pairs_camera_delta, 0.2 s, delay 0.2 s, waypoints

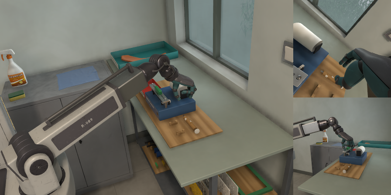R 171 -4 1252, 10 86 50, 94 -25 24, 36, tips 15 22 122, 24 73 123, 6 74 122, -9 32 78, -18 32 70. Camera 787, -11 -86 -49

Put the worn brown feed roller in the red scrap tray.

position x=+29 y=+82 z=+19 rotation rx=-0.4 ry=+0.4 rz=+0.2 grip=+1 thumb thumb_x=+0 thumb_y=+0 thumb_z=+0 index index_x=+0 index_y=+1 index_z=+0 middle middle_x=+0 middle_y=+1 middle_z=+0 ring ring_x=+0 ring_y=+0 ring_z=-1 little little_x=+1 little_y=-1 little_z=-1
